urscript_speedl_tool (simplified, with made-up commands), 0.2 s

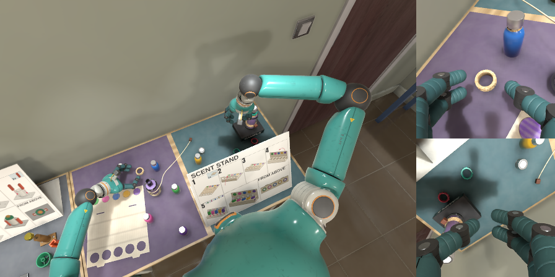R 87 779 521, -12 98 13, -98 -13 13, 14, tips 0 -16 145, 12 15 146, -12 15 146. L -374 966 363, 41 65 64, 73 19 -66, 46, tips 0 32 145, 12 -31 147, -12 -31 146. Base. Camera 1022, -3 87 49, 100 3 0

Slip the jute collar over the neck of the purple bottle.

right: speedl(in_tool([0.000, 0.000, 0.000, 0.00, 0.00, 0.00]), a=5)
right: rq_move(227)
right: set_thumb([0.000, 0.000, 0.000])
right: set_index([0.000, 0.000, 0.000])
right: set_middle([0.000, 0.000, 0.000])
left: speedl(in_tool([-0.004, 0.000, 0.048, 0.00, 0.00, 0.00]), a=5)
left: rq_move(163)
left: set_thumb([0.000, 0.000, 0.000])
left: set_index([0.000, 0.000, 0.000])
left: set_middle([0.000, 0.000, 0.000])
set_base([0.000, 0.000, 0.00])
